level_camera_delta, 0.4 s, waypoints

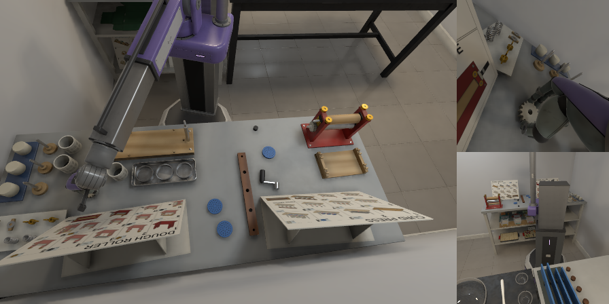R -474 831 217, 0 100 0, -98 0 22, 35, tips 15 19 122, 23 68 123, 6 69 123, -8 29 69, -16 30 60. Base. Camera 1705, 6 90 43, 100 -7 0

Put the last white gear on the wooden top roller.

R500470498500499499485t502519495i499489498m500492498r500500496l500501498 B500500500
